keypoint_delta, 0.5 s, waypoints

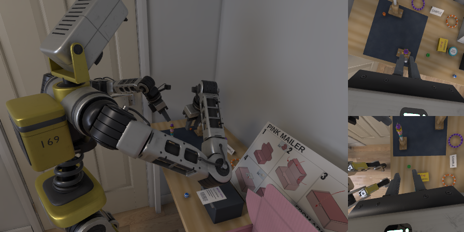R 78 425 783, -20 91 37, 88 0 48, 33. L -32 462 932, 43 89 17, 37 0 -93, 12. Base. Camera 648, 0 44 90, 100 0 0

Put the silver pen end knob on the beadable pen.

R500500500 L522518509499500505503500496 B500500500
